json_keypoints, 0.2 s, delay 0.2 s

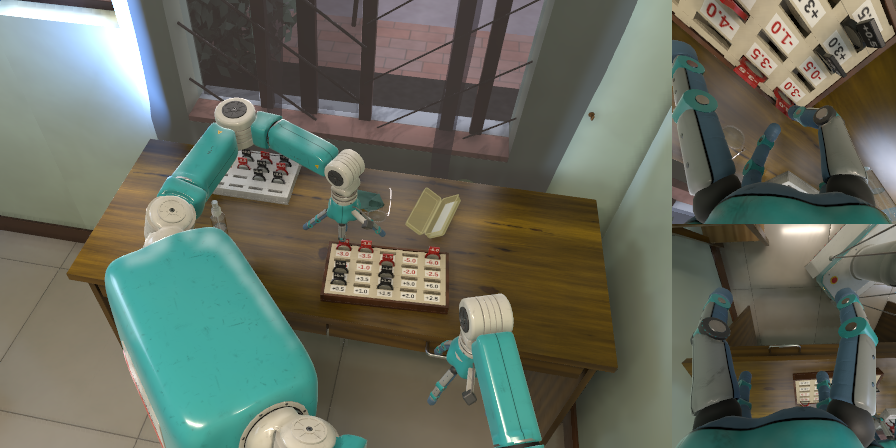R 397 -278 181, 0 0 -100, 0 100 0, 126, tips 0 -73 123, 72 0 123, 0 72 123, -72 0 123. L 448 215 84, 0 0 -100, -63 -78 0, 17, tips 0 15 123, 96 0 109, 0 -15 123, -93 0 111. Base. Camera -80 -592 1197, 35 56 -75, 85 -53 0
{"right": {"points": [397.3, -277.6, 301.4, 397.0, -350.6, 181.4, 397.1, -204.5, 181.4], "thumb": [0.0, -72.6, 123.2], "index": [72.4, 0.0, 123.3], "middle": [0.0, 72.4, 123.3], "ring": [-72.4, 0.0, 123.3]}, "left": {"points": [447.8, 214.7, 204.2, 436.1, 200.3, 84.3, 459.3, 228.9, 84.2], "thumb": [0.0, 15.4, 123.4], "index": [95.5, 0.0, 109.2], "middle": [0.0, -14.8, 123.3], "ring": [-93.4, 0.0, 111.2]}, "base": [0.0, 0.0, 0.000]}

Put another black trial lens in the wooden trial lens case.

{"right": {"points": [397.3, -277.5, 301.4, 396.9, -350.5, 181.4, 397.0, -204.4, 181.5], "index": [72.3, 0.0, 123.3]}, "left": {"points": [435.5, 269.0, 225.1, 422.9, 255.3, 105.1, 446.3, 283.6, 105.0], "thumb": [0.0, 15.5, 123.4], "index": [96.0, 0.0, 108.7], "middle": [0.0, -14.9, 123.3], "ring": [-96.5, 0.0, 108.0]}, "base": [-0.3, 0.0, 0.000]}
